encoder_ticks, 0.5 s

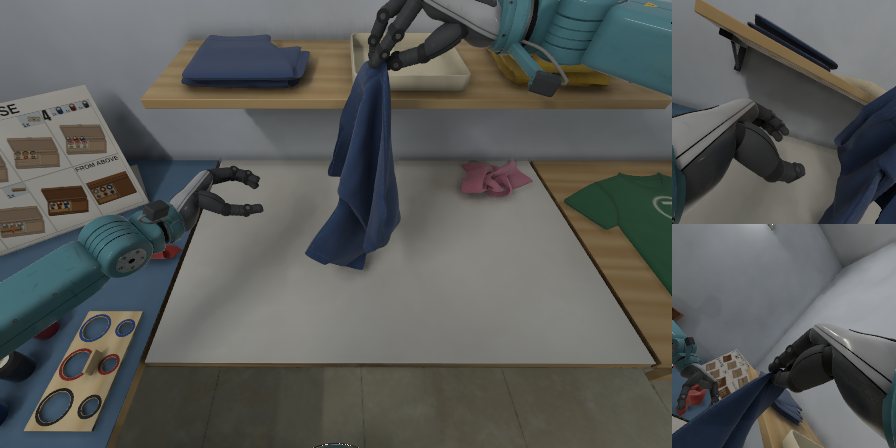R joints 102 43 -94 82 0 41 94, 550 -55 442, 14 76 -64, 11 63 77, 0, tips 14 37 125, 26 47 125, 3 50 126. L joints 29 51 -41 107 43 -14 83, 538 150 210, 26 -90 -36, -97 -24 -9, 50, tips 15 -14 125, 21 -79 125, 4 -79 125. Torso joints 353. Base. Head 0 50. Camera 130 0 605, 65 0 -76, 0 -100 0
3210,2534,976,2980,2044,2517,3122,0,14,37,125,26,47,125,3,50,126,2375,2624,1577,3262,2532,1893,2995,50,15,-14,125,21,-79,125,4,-79,125,353,0,0,2048,2048,2613

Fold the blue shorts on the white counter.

3210,2534,976,2980,2044,2517,3123,0,17,59,116,19,35,119,5,43,122,2375,2624,1577,3262,2532,1893,2995,50,15,-14,124,21,-79,125,4,-79,125,353,0,0,2048,2047,2611
